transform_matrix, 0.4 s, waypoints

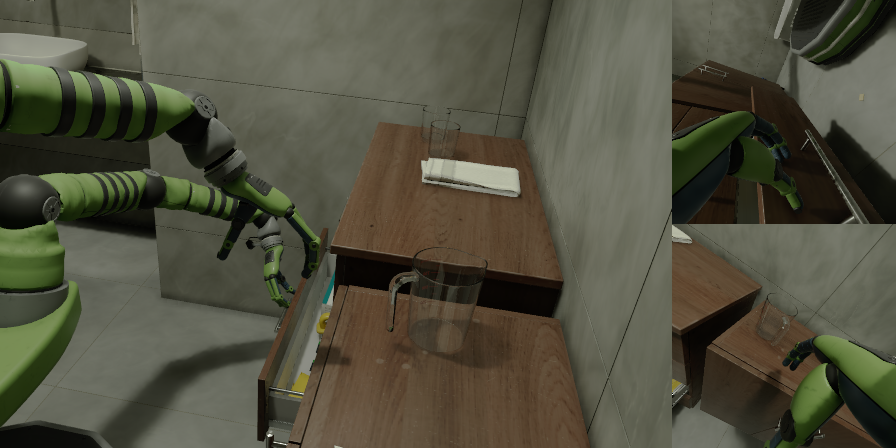R 582 95 665, 0 0 -100, 100 0 0, 118, tips 15 -28 141, 23 110 144, 6 110 144. L 481 731 140, 58 -1 -82, 2 100 -1, 51, tips 15 -8 146, 23 -75 144, 7 -74 143. Camera 804 -679 1169, -13 87 -47, 98 18 7
right matrix: 0.001 1.000 -0.001 0.582 1.000 -0.001 -0.001 0.095 -0.001 -0.001 -1.000 0.665; gripper: 0.118; thumb: 0.015 -0.028 0.141; index: 0.023 0.110 0.144; middle: 0.006 0.110 0.144
left matrix: -0.818 0.018 0.575 0.481 0.012 1.000 -0.014 0.731 -0.576 -0.005 -0.818 0.140; gripper: 0.051; thumb: 0.015 -0.008 0.146; index: 0.023 -0.075 0.144; middle: 0.007 -0.074 0.143

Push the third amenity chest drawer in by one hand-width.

right matrix: 0.001 1.000 -0.002 0.582 1.000 -0.001 -0.001 0.096 -0.001 -0.002 -1.000 0.664
left matrix: -0.815 -0.001 0.580 0.503 0.001 1.000 0.003 0.731 -0.580 0.003 -0.815 0.140; gripper: 0.052; thumb: 0.015 -0.007 0.146; middle: 0.003 -0.076 0.147
